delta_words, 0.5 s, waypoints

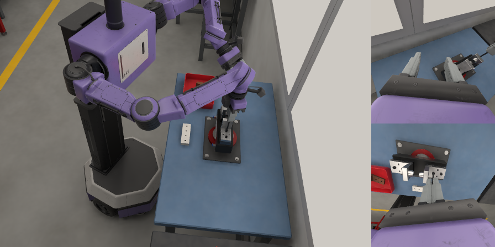R 234 912 813, 0 100 0, 24 0 -97, 4. L 302 895 1026, 62 58 -54, -66 0 -75, 60. Base. Camera 1980, 5 76 64, 100 -7 0

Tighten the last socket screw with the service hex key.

R left 1 down 1 near 3 cw 51 close 4 L right 0 B500500500
